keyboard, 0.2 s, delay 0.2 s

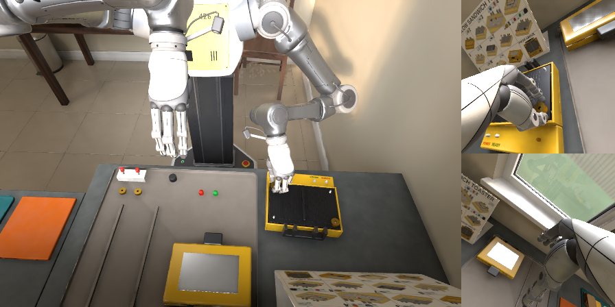R -96 393 392, 0 100 0, -4 0 -100, 104, tips 9 -10 133, 25 112 135, 7 113 135, -11 113 131. L 143 767 504, 0 100 0, -32 0 95, 18, tips 16 -33 134, 25 -67 135, 7 -68 135, -11 -44 69. Base. Camera 836, 0 77 64, 100 0 0

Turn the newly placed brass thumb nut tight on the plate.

L> a1 e25 x15 ring 0 -1 -2
